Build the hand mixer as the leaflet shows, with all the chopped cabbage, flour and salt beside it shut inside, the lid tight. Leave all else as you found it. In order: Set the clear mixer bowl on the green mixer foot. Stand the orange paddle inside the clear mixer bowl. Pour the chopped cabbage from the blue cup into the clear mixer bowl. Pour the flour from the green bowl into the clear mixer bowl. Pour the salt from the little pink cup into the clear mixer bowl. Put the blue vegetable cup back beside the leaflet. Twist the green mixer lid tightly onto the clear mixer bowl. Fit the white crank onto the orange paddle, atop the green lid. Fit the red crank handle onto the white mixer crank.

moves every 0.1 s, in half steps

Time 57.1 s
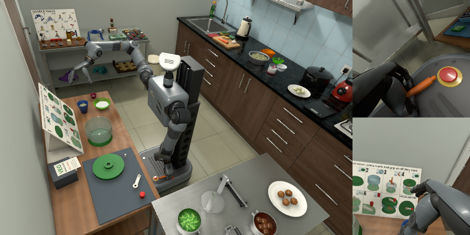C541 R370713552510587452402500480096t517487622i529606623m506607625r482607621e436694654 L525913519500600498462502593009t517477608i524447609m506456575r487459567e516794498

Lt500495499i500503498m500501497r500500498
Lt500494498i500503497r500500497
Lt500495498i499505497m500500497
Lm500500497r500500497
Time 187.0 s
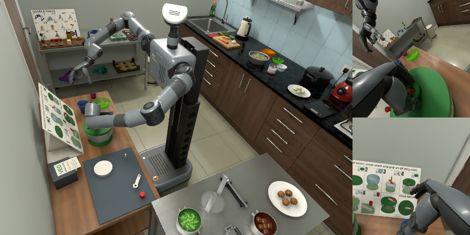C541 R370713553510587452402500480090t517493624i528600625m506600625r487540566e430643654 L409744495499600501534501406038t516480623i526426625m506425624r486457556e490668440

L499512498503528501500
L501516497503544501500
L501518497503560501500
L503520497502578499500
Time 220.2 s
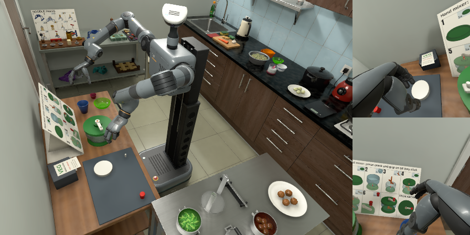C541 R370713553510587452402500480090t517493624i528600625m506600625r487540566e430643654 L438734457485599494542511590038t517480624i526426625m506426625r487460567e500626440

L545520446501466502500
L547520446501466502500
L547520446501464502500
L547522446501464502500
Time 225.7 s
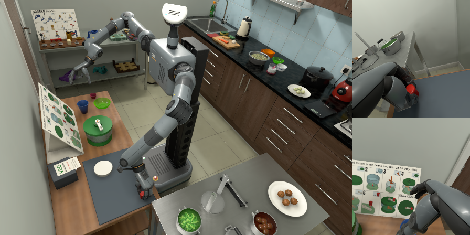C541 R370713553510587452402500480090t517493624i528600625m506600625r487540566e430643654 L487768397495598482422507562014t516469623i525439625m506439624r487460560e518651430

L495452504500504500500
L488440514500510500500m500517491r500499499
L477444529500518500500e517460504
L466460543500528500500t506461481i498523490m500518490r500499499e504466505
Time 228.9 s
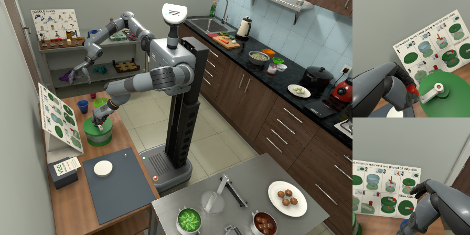C541 R370713553510587452402500480090t517493624i528600625m506600625r487540566e430643654 L417725480488599511588506547013t517469623i525439625m506439624r486457556e497622442

L492524508503506501500
L499514503t506463483i498522490m500517491
hold
hold
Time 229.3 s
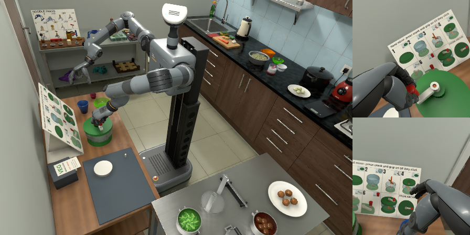C541 R370713553510587452402500480090t517493624i528600625m506600625r487540566e430643654 L416729481488598513589505544013t517469623i525439625m506439624r486457556e495625442

hold
hold
L500506500494500500500
L501510502488500498500
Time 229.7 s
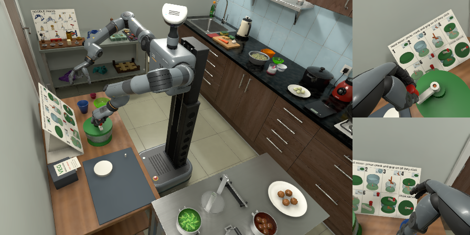C541 R370713553510587452402500480090t517493624i528600625m506600625r487540566e430643654 L416729481488599511589506545013t517469623i525439625m506439624r486457556e495625442

L502514504488500498500
L499514503491500499500
L501516502
L502518499
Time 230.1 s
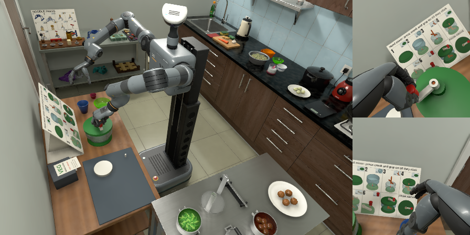C541 R370713553510587452402500480090t517493624i528600625m506600625r487540566e430643654 L416732481488599505589509544013t517469623i525439625m506439624r486457556e491627444

L502520499
L500518500
L500510500
hold
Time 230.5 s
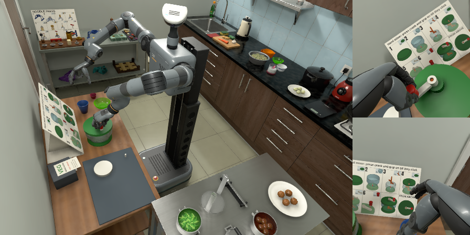C541 R370713553510587452402500480090t517493624i528600625m506600625r487540566e430643654 L416736481488599505589508544013t517469623i525439625m506439624r486457556e490629444

Lt506461481i498523490m500518490
Lt505463483i498522491m500517491
hold
hold
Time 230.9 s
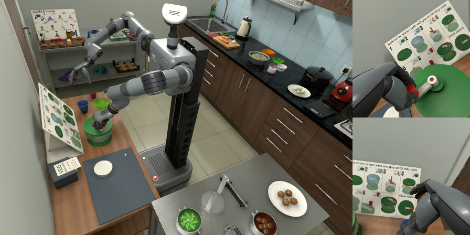C541 R370713553510587452402500480090t517493624i528600625m506600625r487540566e430643654 L416736481488599505589509544014t517469623i525439625m506439624r486457556e490629444

Lt503480494i499512496m500509496
Lt501500500i500501500m500501500
Lt500501500i500499500m500499500
Lt500501500i500498500m500498500
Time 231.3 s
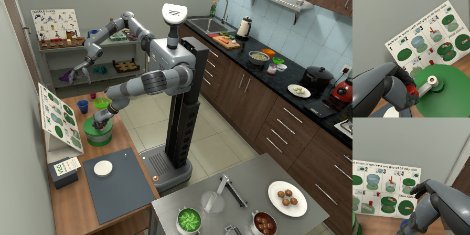C541 R370713553510587452402500480090t517493624i528600625m506600625r487540566e430643654 L416735481488599505589509544017t517472624i525438626m506438625r486457556e490629444

Lt500501500i500498500m500498500
Lt500502500i500498500m500497500
Lt500507499i501491499m500491500r500502504
Lt500508500i501490499m500489500r500501505
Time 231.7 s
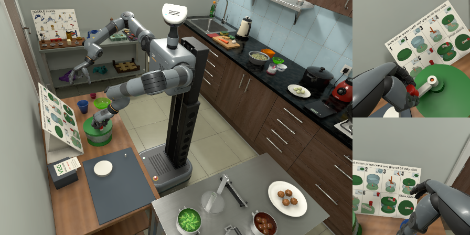C541 R370713553510587452402500480090t517493624i528600625m506600625r487540566e430643654 L416736481488599505589508544024t517474624i525434625m506434624r486457557e490629444

L500500500t500506500m500493500r500501505
Lt500502500i500497500r500501506
Lr500501505
Lr500501504
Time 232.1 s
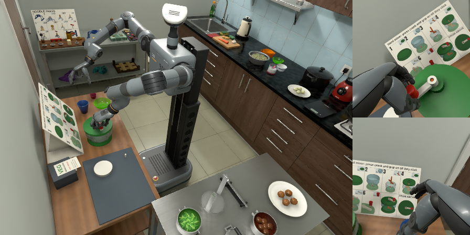C541 R370713553510587452402500480090t517493624i528600625m506600625r487540566e430643654 L416736481488599505589509544036t517480623i526427625m506427625r487459564e490629444

hold
Lr500500501
L500490500r500500501
L500474500
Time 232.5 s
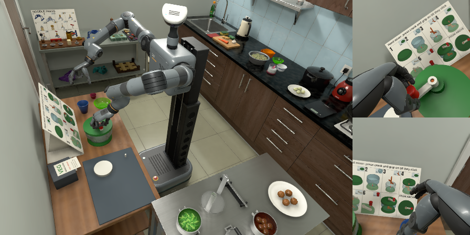C541 R370713553510587452402500480090t517493624i528600625m506600625r487540566e430643654 L416734481488599505589509544036t517480623i526427625m506427625r487460566e490629444

L500466500498500496500
L499468498493500488500e495464519
L497476499491500484500e487466525
L494484500493500483500
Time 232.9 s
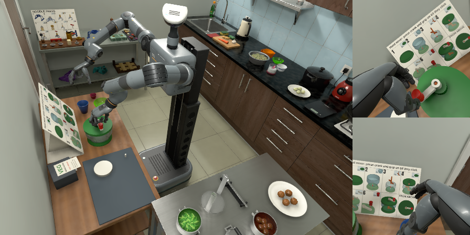C541 R370713553510587452402500480090t517493624i528600625m506600625r487540566e430643654 L416728481497600500590503544036t517480623i526427625m506427625r487460567e490622447

L496492500497500488500
hold
L502498499499500498500
hold
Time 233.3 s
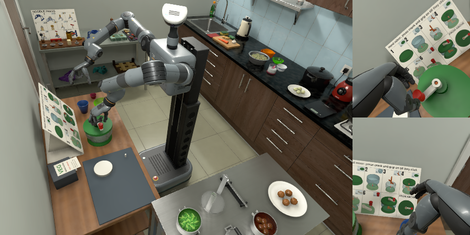C541 R370713553510587452402500480090t517493624i528600625m506600625r487540566e430643654 L416727481501600499590500544036t517480623i526427625m506427625r487460567e489620448

L500500500
Lt500496500i499505500m500505500
hold
Lt500496500i499506500m500505500
